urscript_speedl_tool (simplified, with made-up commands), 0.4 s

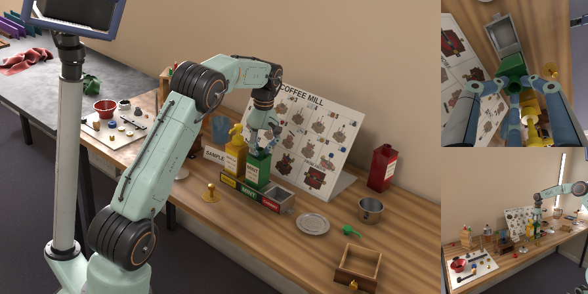R 143 869 1372, -1 100 -1, -100 -1 7, 21, tips 0 -19 146, 17 10 147, -15 9 146. Base. Camera 1036, 1 53 85, 100 -3 0

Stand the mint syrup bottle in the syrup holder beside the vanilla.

speedl(in_tool([0.002, 0.001, 0.011, 0.00, 0.00, 0.00]), a=5)
rq_move(205)
set_thumb([0.000, -0.055, 0.023])
set_index([0.068, 0.041, 0.038])
set_middle([-0.066, 0.036, 0.036])
set_base([0.000, 0.000, 0.000])
